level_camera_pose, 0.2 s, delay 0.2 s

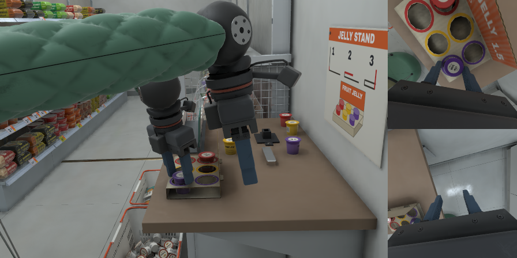R 72 223 503, 17 98 -1, -6 0 -100, 50. L -49 329 726, 14 98 12, 67 0 -74, 50. Base. Camera 375, -2 29 96, 100 5 0
R518556376517598499494500400050 L488582432514598512567500426050 B500500500

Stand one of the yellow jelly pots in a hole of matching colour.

R525557394519598499494500400050 L484575443 B500500501
